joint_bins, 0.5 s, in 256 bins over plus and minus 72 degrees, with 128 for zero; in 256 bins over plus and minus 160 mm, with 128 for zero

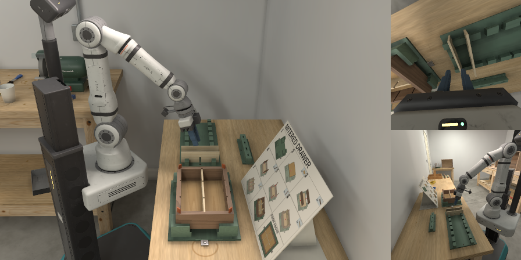R joints 46 -10 139 -2 32 7, 300 -257 952, 21 -25 -95, 78 63 1, 24. Torso joints 400. Camera -509 -1266 1717, 55 68 -48, 78 -62 1

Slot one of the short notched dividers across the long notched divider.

117 127 135 134 117 113 56 128
